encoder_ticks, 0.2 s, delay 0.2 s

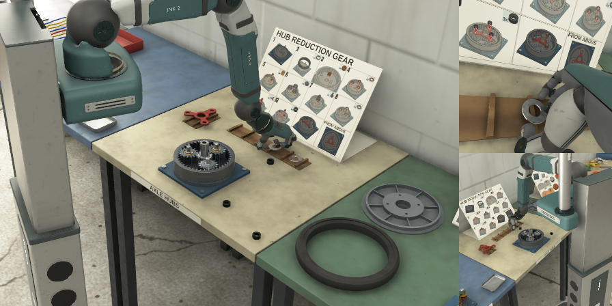R joints -10 82 88 -31 28, 617 127 7, 6 30 -95, 98 -21 0, 29, tips 16 16 107, 16 77 108, 6 43 74. Torso joints 872. Base. Camera -263 -1368 1084, 37 76 -54, 91 -42 3
1935,2981,3054,1699,2366,29,16,16,107,16,77,108,6,43,74,872,0,0,2048

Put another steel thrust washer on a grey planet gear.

1935,2981,3055,1699,2366,22,16,21,107,16,73,108,6,43,74,872,0,0,2048
